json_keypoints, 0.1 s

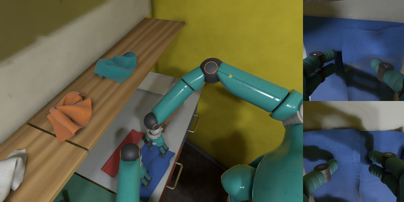R 495 -93 844, -2 1 -100, -100 3 2, 45, tips 0 -31 145, 12 30 147, -12 31 147. L 496 66 846, 0 0 -100, 100 -3 0, 48, tips 0 33 145, 12 -32 146, -12 -32 146. Base. Camera 236 279 1659, 40 -58 -71, -86 -50 -7
{"right": {"points": [497.1, -94.0, 963.9, 527.3, -94.2, 843.3, 462.6, -92.3, 844.5], "thumb": [0.0, -31.5, 145.3], "index": [11.5, 30.2, 146.9], "middle": [-11.5, 30.5, 146.8]}, "left": {"points": [496.0, 66.1, 965.7, 529.8, 65.1, 845.6, 461.5, 66.9, 845.8], "thumb": [0.0, 33.3, 145.5], "index": [11.5, -32.1, 146.4], "middle": [-11.5, -32.1, 146.4]}, "base": [0.0, 0.0, 0.000]}

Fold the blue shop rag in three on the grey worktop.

{"right": {"points": [497.3, -93.3, 958.6, 527.9, -93.4, 838.1, 462.7, -91.4, 839.2], "thumb": [0.0, -32.0, 145.3], "index": [11.5, 30.3, 146.8], "middle": [-11.5, 31.0, 146.7]}, "left": {"points": [496.0, 66.1, 959.7, 529.8, 65.2, 839.6, 461.7, 66.9, 839.8], "thumb": [0.0, 33.2, 145.4], "index": [11.5, -32.2, 146.3], "middle": [-11.5, -32.2, 146.4]}, "base": [0.0, 0.1, 0.000]}
